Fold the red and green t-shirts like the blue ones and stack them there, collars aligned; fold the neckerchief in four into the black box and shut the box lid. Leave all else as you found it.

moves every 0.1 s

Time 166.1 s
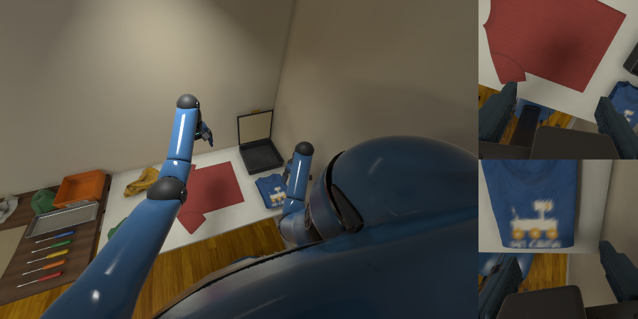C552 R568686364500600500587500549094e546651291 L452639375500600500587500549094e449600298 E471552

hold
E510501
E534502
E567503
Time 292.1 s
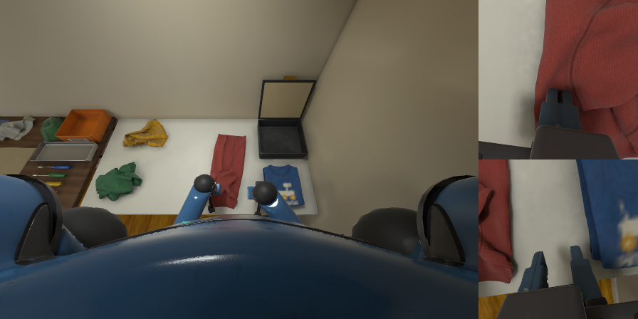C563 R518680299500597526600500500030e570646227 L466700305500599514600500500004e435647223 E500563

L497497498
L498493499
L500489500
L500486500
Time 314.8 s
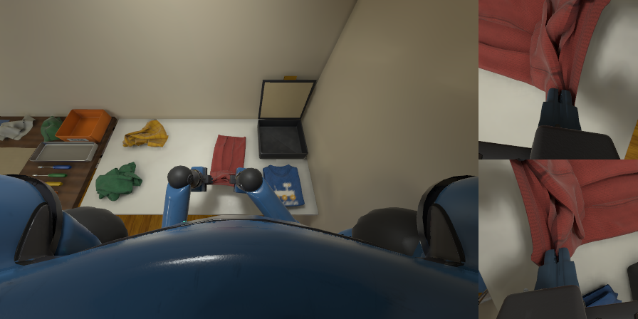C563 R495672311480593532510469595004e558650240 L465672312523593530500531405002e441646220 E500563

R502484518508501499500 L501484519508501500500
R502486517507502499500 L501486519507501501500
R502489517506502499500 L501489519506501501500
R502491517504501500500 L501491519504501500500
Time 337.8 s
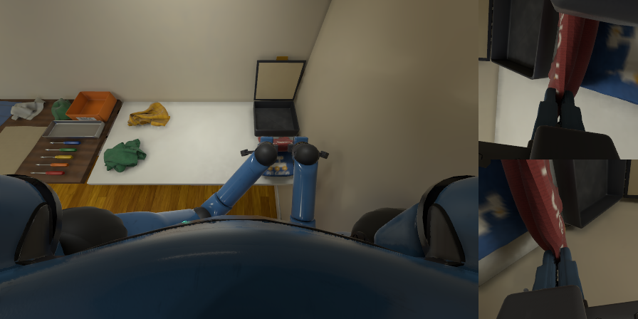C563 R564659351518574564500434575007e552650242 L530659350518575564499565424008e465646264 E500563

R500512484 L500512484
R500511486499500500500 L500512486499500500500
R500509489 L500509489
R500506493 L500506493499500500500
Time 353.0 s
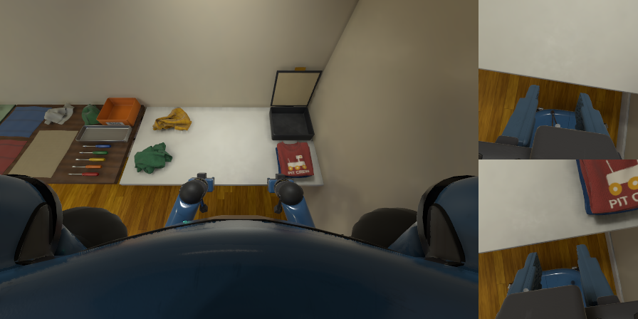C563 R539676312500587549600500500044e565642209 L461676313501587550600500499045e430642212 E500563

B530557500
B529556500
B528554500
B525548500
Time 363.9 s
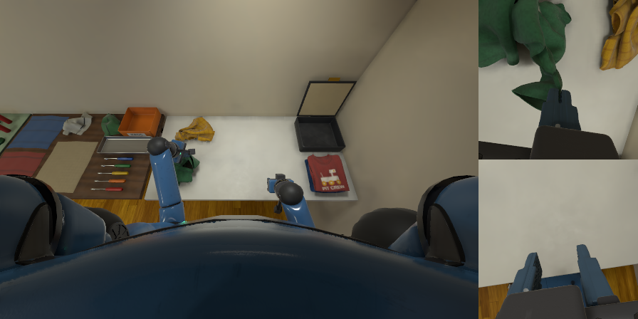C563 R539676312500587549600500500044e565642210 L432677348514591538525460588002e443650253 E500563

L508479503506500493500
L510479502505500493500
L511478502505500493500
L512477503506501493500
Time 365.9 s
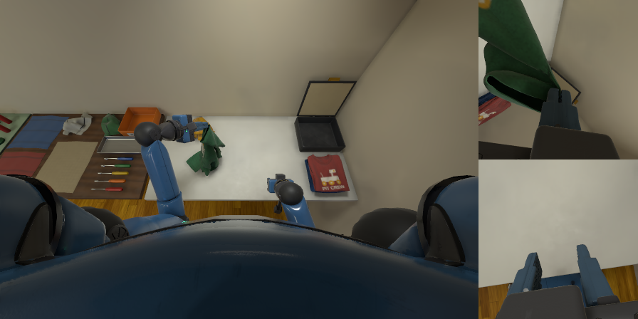C563 R539676312500587549600500500044e565642210 L464627356556555562496427569002e442649262 E500563

L518478504502501495500
L519477503502501495500
L519477503502502495500
L520476504502502495500
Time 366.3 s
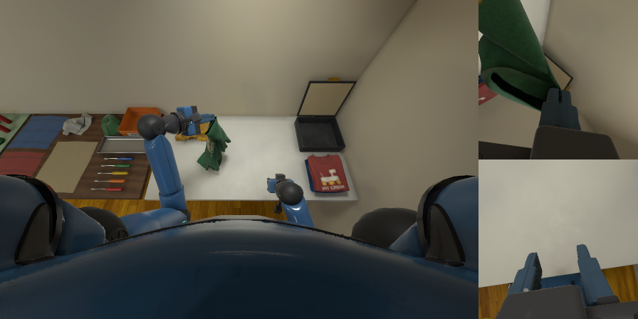C563 R539676312500587549600500500044e565642210 L472618358561549562492426567002e442648268 E500563

L521477504502502495500
L520477504503502495500
L520477503503502495500
L520477503502502496500
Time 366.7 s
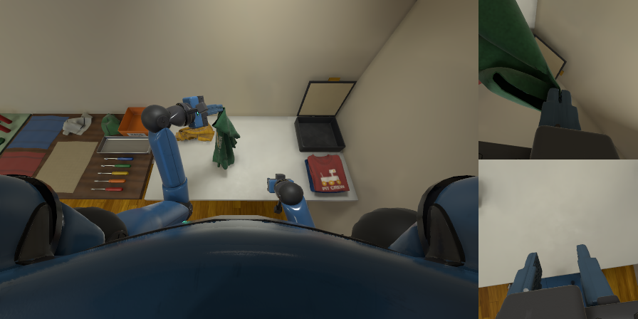C563 R539676312500587549600500500044e565642209 L482607360566543562489424564002e444646274 E500563

L519478503502502496500
L518480503502502496500
L517481503502502496500
L516482503502501497500
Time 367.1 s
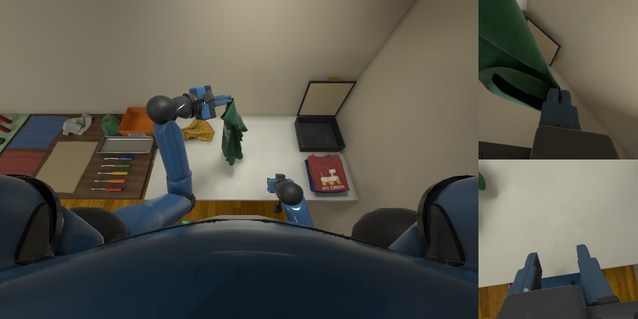C563 R539676312500587549600500500044e565642210 L490598361570537561486423563002e446643281 E500563

L515483503502501497500
L514485502501501497500
L512487502501501497500
L510489501502501498500
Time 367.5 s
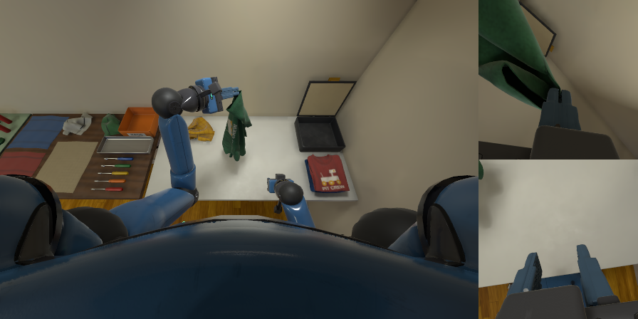C563 R539676312500587549600500500044e565642210 L495592362572534560484423562002e449641286 E500563

L508491501
L505494501501501499500
L503496500
L501498500500500499500
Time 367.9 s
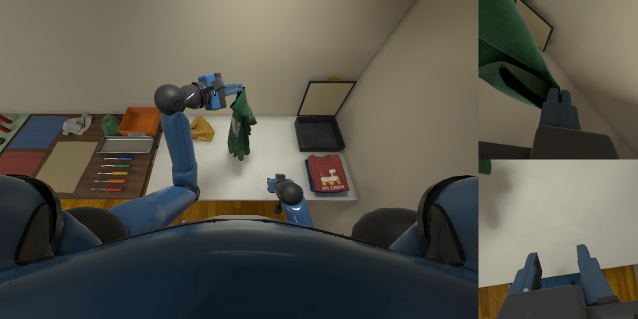C563 R539676312500587549600500500044e565642209 L499589363574531560484422561002e450640288 E500563

hold
hold
hold
hold
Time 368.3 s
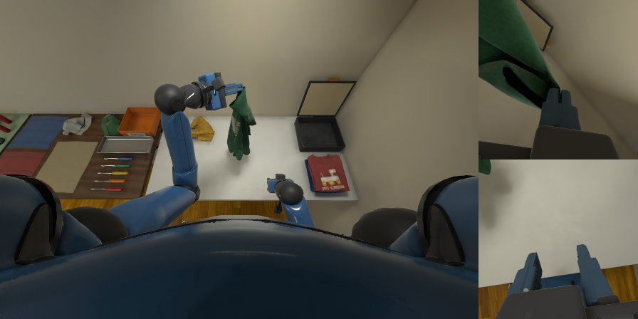C563 R539676312500587549600500500044e565642210 L499589363574531560483422561002e450640288 E500563

hold
hold
hold
hold
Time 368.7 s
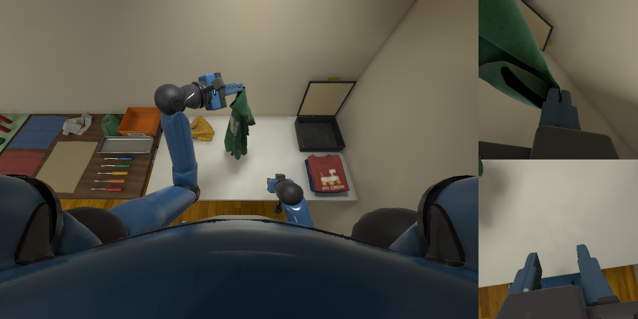C563 R539676312500587549600500500044e565642210 L499589363574531560483422561002e450640288 E500563

hold
hold
hold
hold
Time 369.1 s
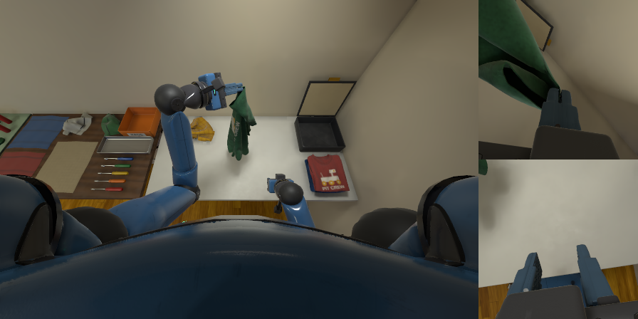C563 R539676312500587549600500500044e565642210 L499589363574531560483422561002e450640288 E500563

hold
hold
hold
hold
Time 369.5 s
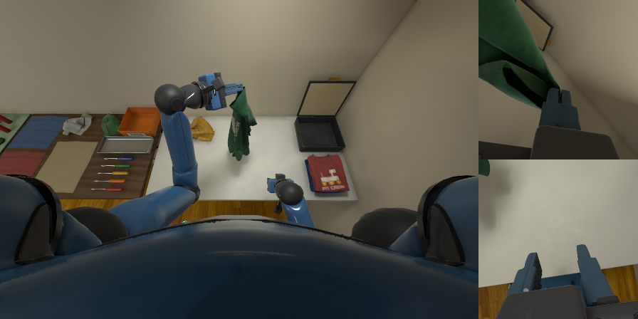C563 R539676312500587549600500500044e565642210 L499589363574531560483422561002e450640288 E500563

hold
hold
hold
hold
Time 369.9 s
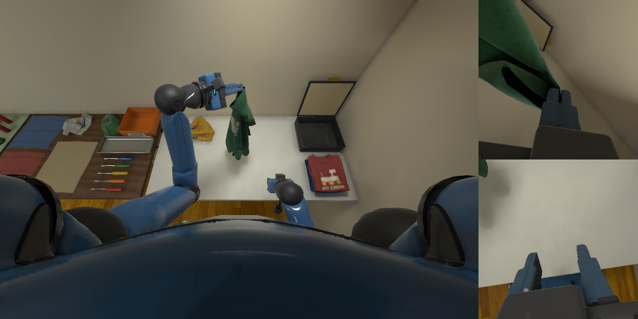C563 R539676312500587549600500500044e565642210 L499589363574531560483422561002e450640288 E500563

hold
hold
hold
hold
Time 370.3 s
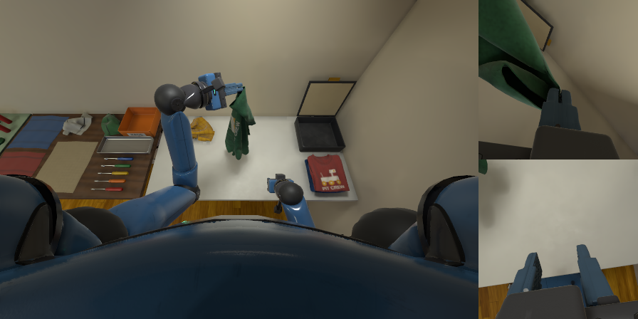C563 R539676312500587549600500500044e565642210 L499589363574531560483422561002e450640288 E500563

hold
hold
hold
hold
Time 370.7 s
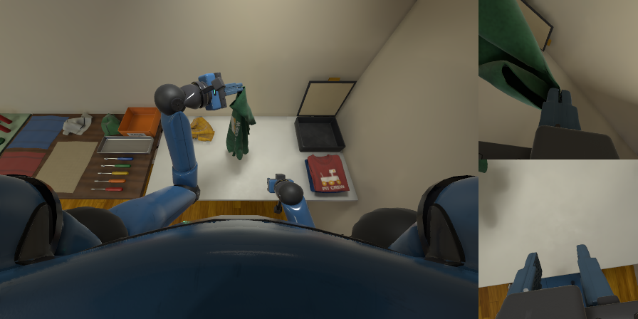C563 R539676312500587549600500500044e565642210 L499589363574531560483422561002e450640288 E500563

hold
hold
hold
hold
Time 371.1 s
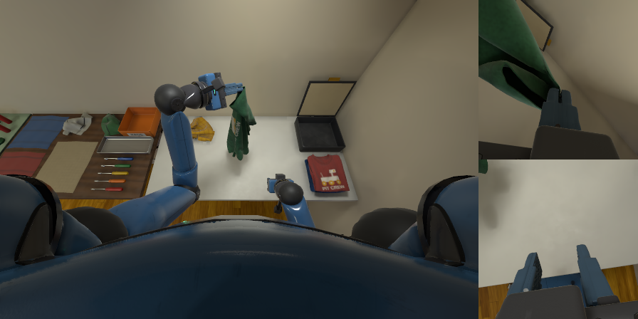C563 R539676312500587549600500500044e565642210 L499589363574531560483422561002e450640288 E500563

hold
hold
hold
hold
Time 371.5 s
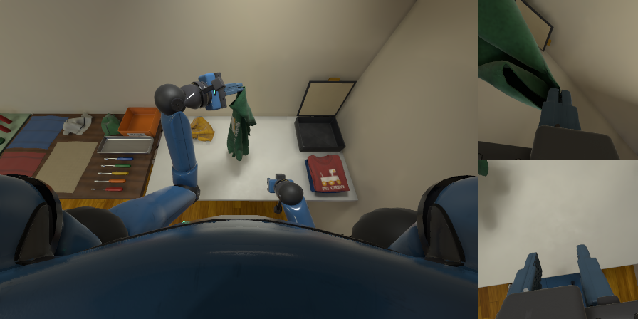C563 R539676312500587549600500500044e565642210 L499589363574531560483422561002e450640288 E500563

hold
hold
hold
hold
hold
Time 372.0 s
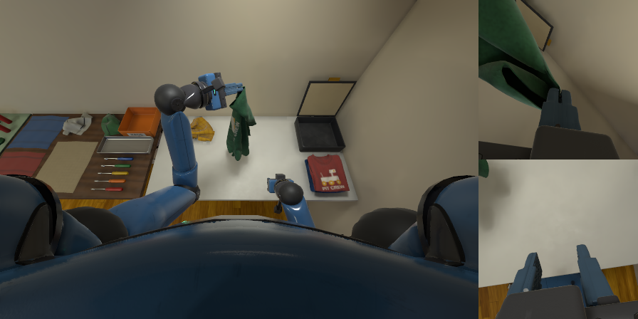C563 R539676312500587549600500500044e565642210 L499589363574531560483422561002e450640288 E500563

hold
hold
hold
hold
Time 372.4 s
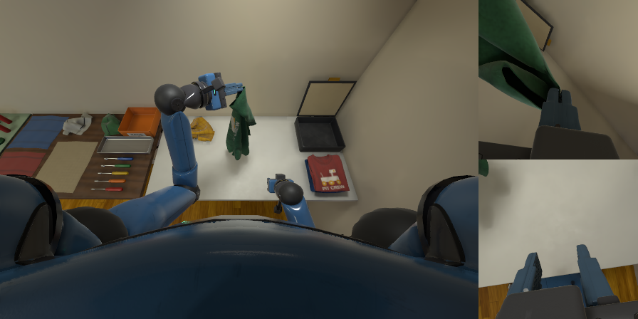C563 R539676312500587549600500500044e565642210 L499589363574531560483422561002e450640288 E500563

hold
hold
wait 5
R499499501500500501500
R498499503501500502500
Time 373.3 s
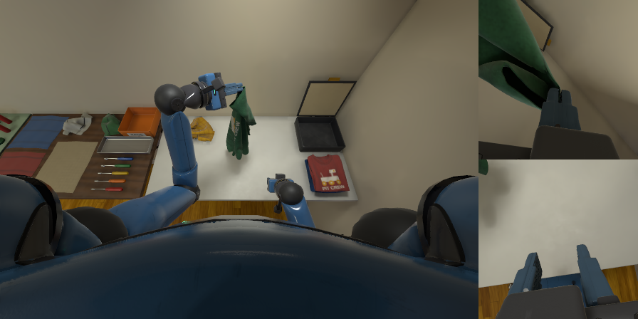C563 R539676313499587550600501500044e565642210 L499589363574531560483422561002e450640288 E500563

R496498506502500503500
R495497508502499505500
R494496511502499506500
R493495513503499508500
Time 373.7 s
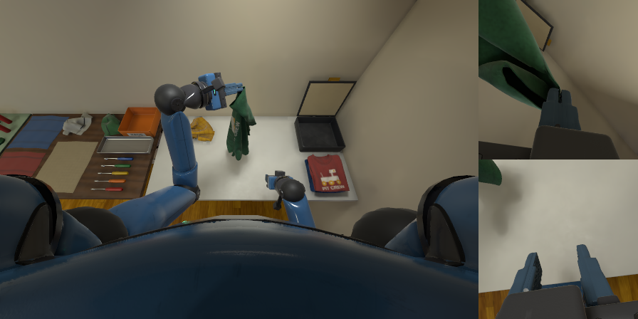C563 R537675316493585552600508501044e563642211 L499589363574531560483422561002e450640288 E500563

R491494515504499509500
R490493516504499510500
R490493517504498511500
R490493517504498512500
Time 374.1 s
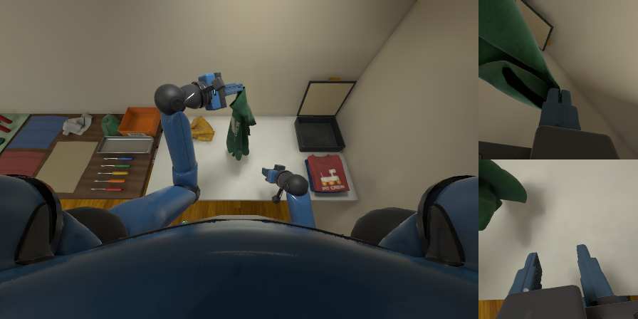C563 R532672324477579557597525505044e558644214 L499589363574531560483422561002e450640288 E500563

R489492517505499512500
R489492517505499512500
R489492517505498513500
R490491516505498513500
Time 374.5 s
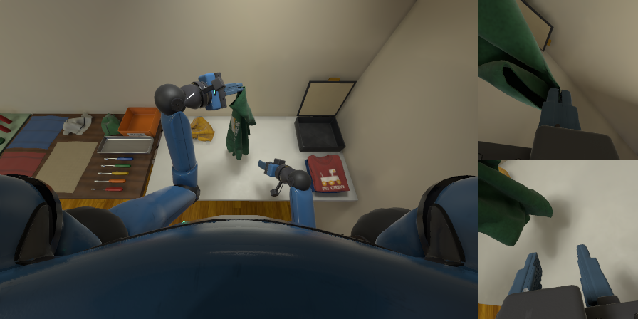C563 R527669332461569561590543509044e554646217 L499589363574531560483422561002e450640288 E500563

R491491514505499513500
R492491513505499513500
R493491511505498513500
R494491508505498512500
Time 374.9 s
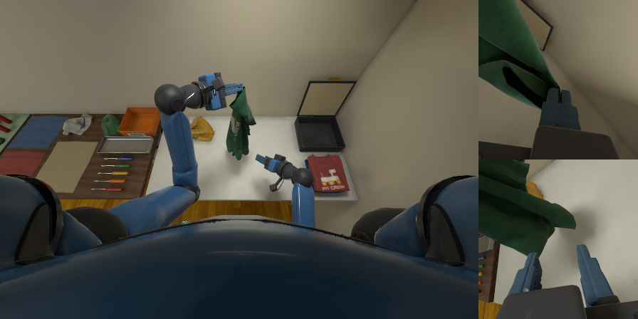C563 R524665337447555565580559515044e552646220 L499589363574531560483422561002e450640288 E500563

R495491507505499512500
R495491506505499513500
R495489505505498514500
R496487505506498514500
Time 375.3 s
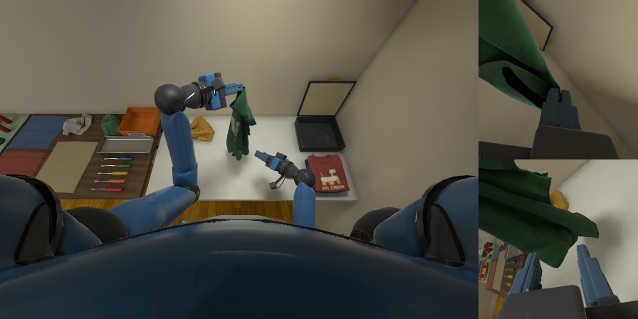C563 R521660340436538567566572522044e550647221 L499589363574531560483422561002e450640288 E500563

R496486505506498515500
R496486505506498516500
R497488504506499514500
R497491503504499511500
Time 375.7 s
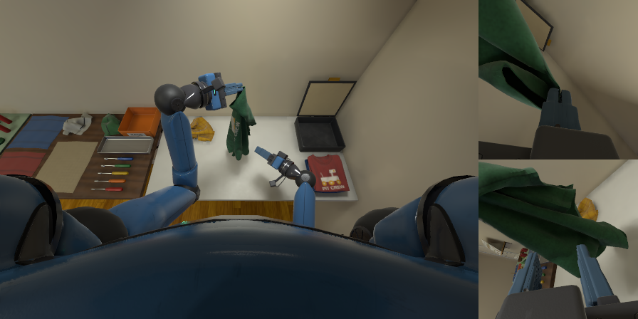C563 R520655342429517568548582530044e548647223 L499589363574531560483422561002e450640288 E500563

R497492502503499509500
R498491502504499508500
R498492502504499509500
R498492502504499509500
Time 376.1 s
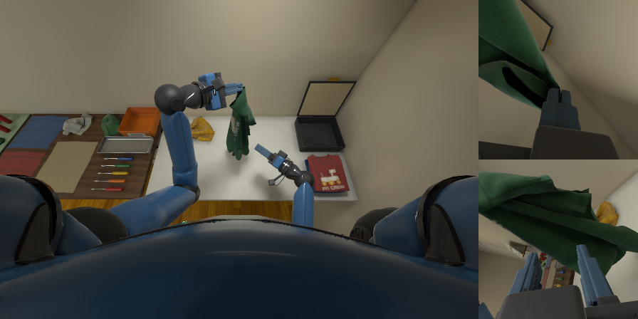C563 R519651343426504567536586535044e549648224 L499589363574531560483422561002e450640288 E500563

R498492502503499509500
R498491502503499509500
R498491502504499509500
R498491502504499509500
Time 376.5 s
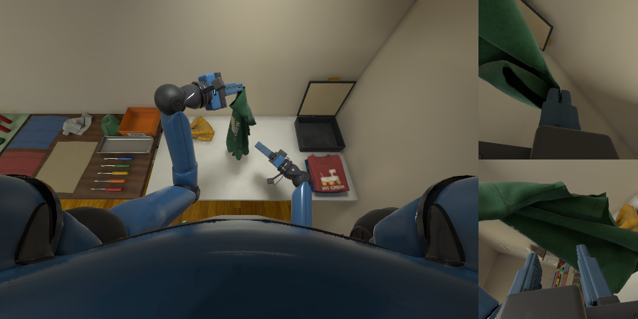C563 R518647344426490566524589540044e549648226 L499589363574531560483422561002e450640288 E500563

R498492501503498509500
R498491501504498510500
R498488503505499512500
R497485504506499515500
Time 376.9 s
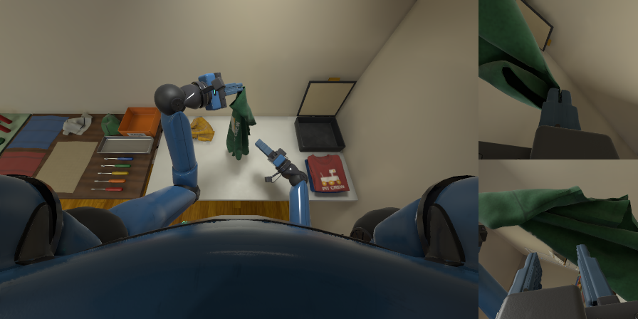C563 R517643345427473563507588546044e550648229 L499589363574531560483422561002e450640288 E500563

R497484503506498516500
R497485502506498515500
R497486503506498514500
R498487503505498514500
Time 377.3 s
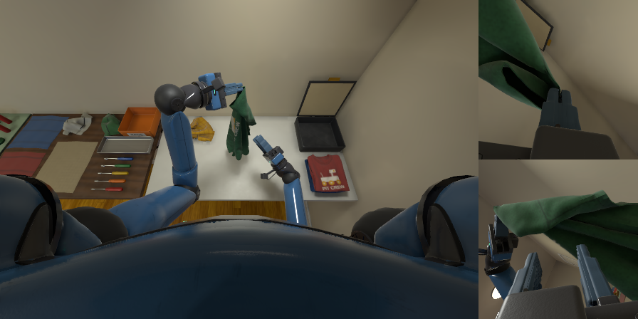C563 R516636347434452558486583554044e552649233 L499589363574531560483422561002e450640288 E500563

R499489502504499512500
R498490501504499510500
R498491501504499509500
R499493501503499507500
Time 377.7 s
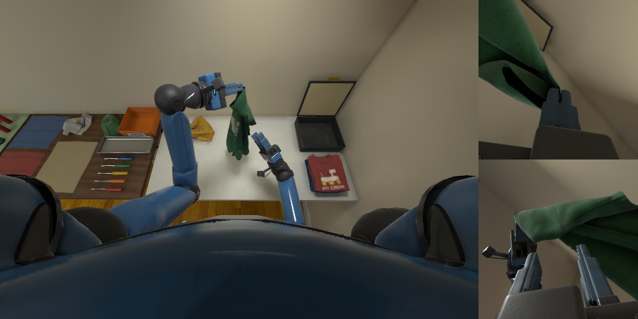C563 R515632347442439554473577558044e553650237 L499589363574531560483422561002e450640288 E500563

R499495500502499505500
R499497500
R500498500501500501500
hold
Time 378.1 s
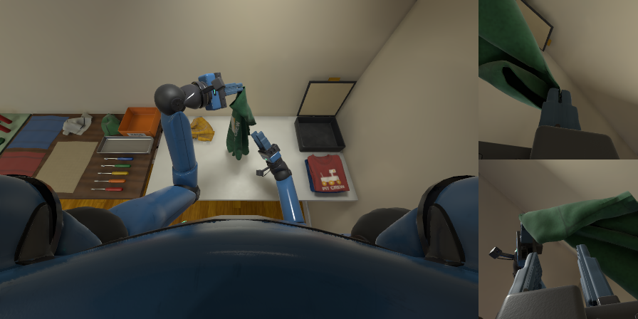C563 R515631347444436552470575559044e553650239 L499589363574531560483422561002e450640288 E500563

hold
R499499500498498501500
R499499501497497503500
R499499502495495505500
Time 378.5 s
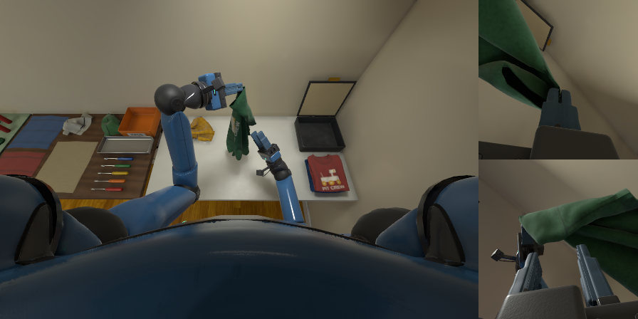C563 R515631348444436552465575556044e553650239 L499589363574531560483422561002e450640288 E500563

R499499503493492506500
R498498504491490508500
R498498505491489509500
R498499504492490508500
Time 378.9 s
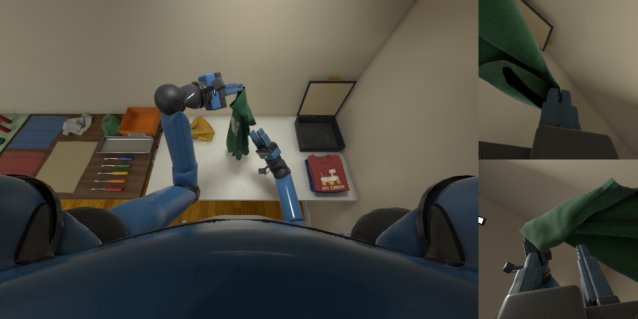C563 R514630350444436552449576539044e553650241 L499589363574531560483422561002e450640288 E500563

R499499503493492506500
R499499503494494505500
R498499503494494505500
R497498504493491507500
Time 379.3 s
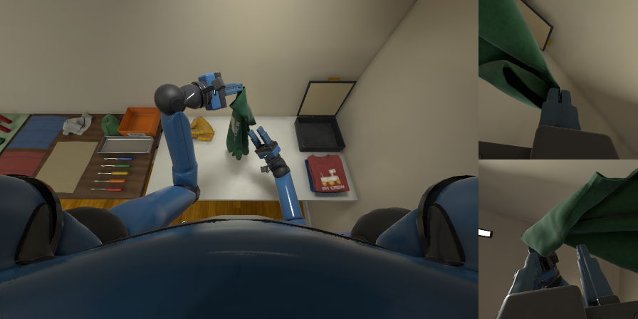C563 R513630351444436553438575525044e553650242 L499589363574531560483422561002e450640288 E500563

R497497505491489509500
R497497506491490509500
R497497506492491507500
R496497506494493505500
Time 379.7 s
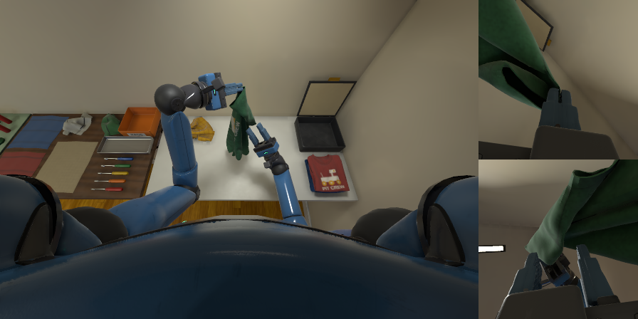C563 R512629354444436552427569506044e552650245 L499589363574531560483422561002e450640288 E500563

R496497505497496503500
R496496505
R496495505499500501500
R495494505
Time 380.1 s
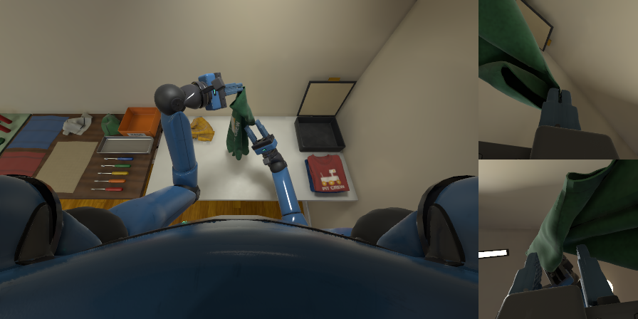C563 R510627356444436553426567502044e552650247 L499589363574531560483422561002e450640288 E500563

R494493506500500500500
R493492506
R493492506
R494492505
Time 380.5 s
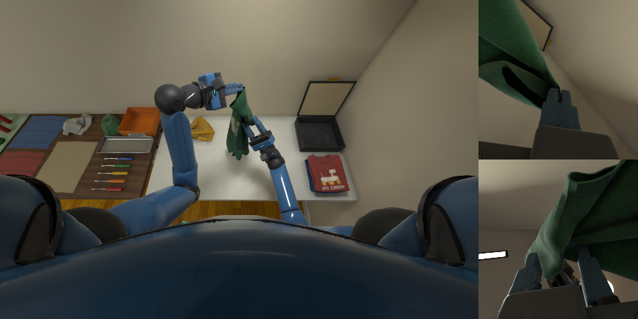C563 R507623359444436552426567503044e552650250 L499589363574531560483422561002e450640288 E500563

R495493504
R496495502
R498497501
hold
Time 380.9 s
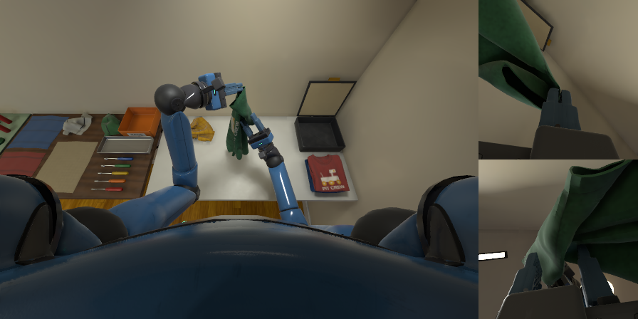C563 R505622360444436552426567502044e552650251 L499589363574531560483422561002e450640288 E500563

hold
hold
hold
hold
hold
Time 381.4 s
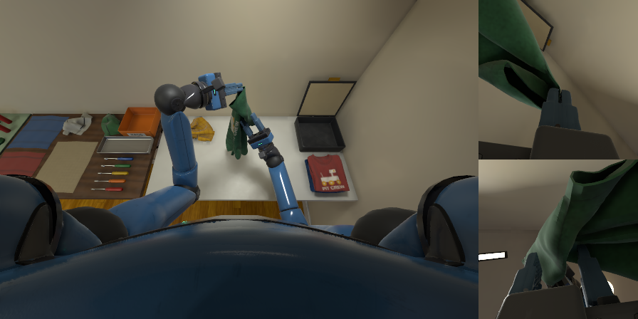C563 R505622360444436552426567502044e551650251 L499589363574531560483422561002e450640288 E500563

hold
hold
hold
hold
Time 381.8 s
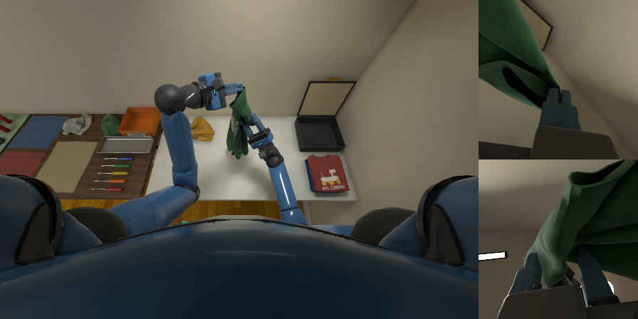C563 R505622360444436552426567502044e551650251 L499589363574531560483422561002e450640288 E500563

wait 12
R500499500500500500488
hold
R500500500
hold
hold
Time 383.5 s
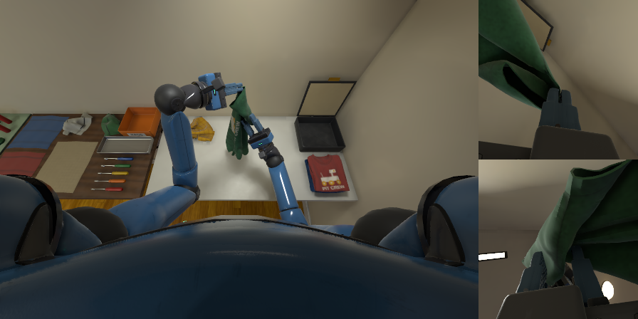C563 R505622360444436552426567502032e551650251 L499589363574531560483422561002e450640288 E500563

R500499500500500500489
hold
hold
hold
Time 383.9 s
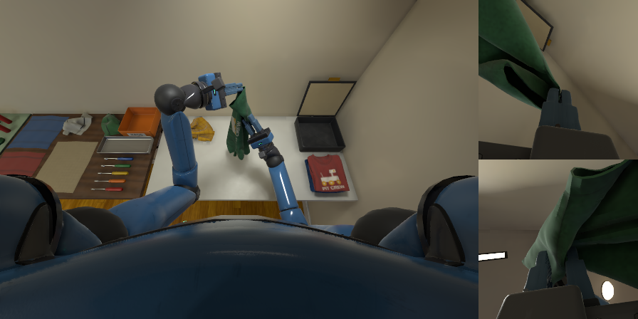C563 R505622360444436552426567502021e551650251 L499589363574531560483422561002e450640288 E500563

R500500499500500500490
hold
hold
hold
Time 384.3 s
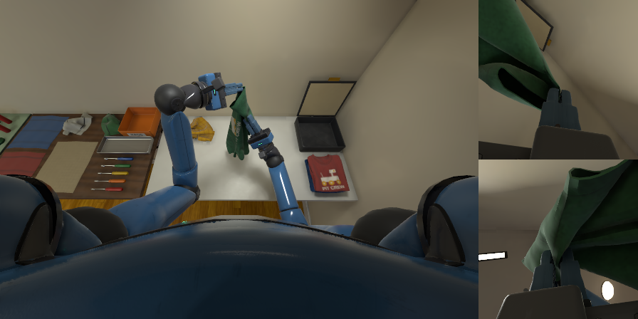C563 R505622360444436552426567502011e551650251 L499589363574531560483422561002e450640288 E500563

hold
hold
hold
hold
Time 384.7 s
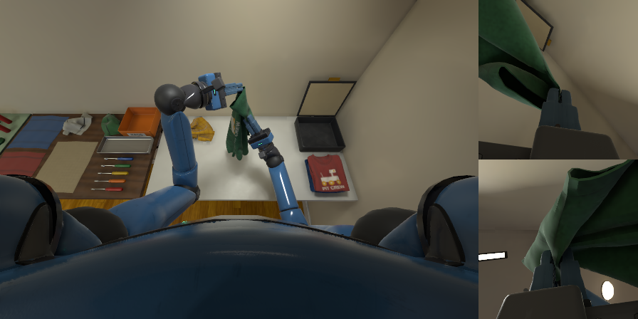C563 R505622360444436552426567502011e551650251 L499589363574531560483422561002e450640288 E500563

hold
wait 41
R500500500500500500495
R500500500500500500495
R500499500500500500495
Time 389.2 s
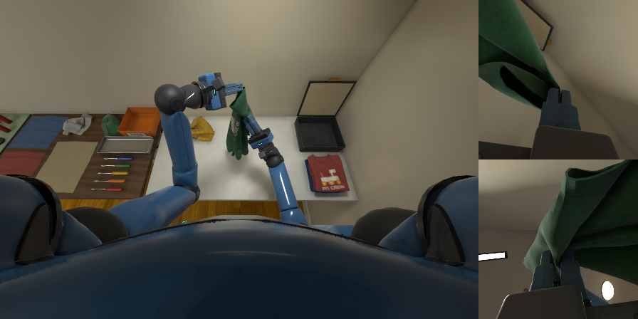C563 R505622360444436553426567502011e551650251 L499589363574531560483422561002e450640288 E500563

hold
hold
hold
hold
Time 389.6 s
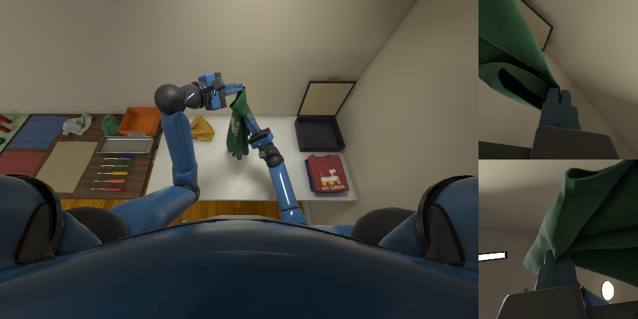C563 R505622360444436553426567502003e551650251 L499589363574531560483422561002e450640288 E500563

hold
hold
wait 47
R500499500503500497500 L499500500
R501498500506500494500 L499501500500500501500
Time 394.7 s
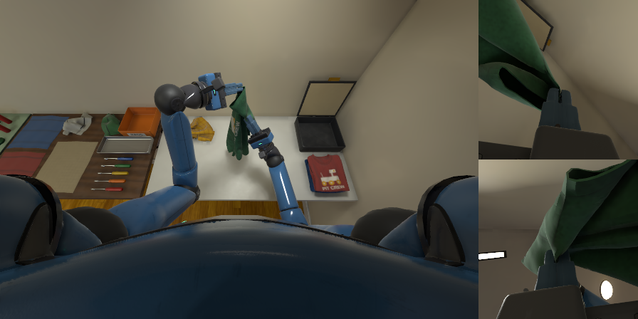C563 R505621360443436551427568504003e551650252 L499589363574531560483422561002e450640288 E500563

R503497500507501493500 L498503501499500501500
R504495500508501492500 L498505501498500502500
R504493500510501490500 L496506501498500502500
R505492500511501489500 L496506502498500503500
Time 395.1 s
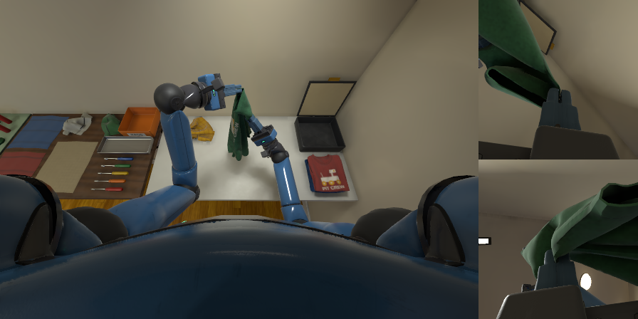C563 R507619360435438544436576514003e552650255 L497591363573534559485423563002e450640288 E500563

R506491499512501489500 L495508502498500503500
R507490500512501488500 L495508502498500503500
R506491500511501490500 L496507501498500503500
R505494500509500492500 L496505501498500502500
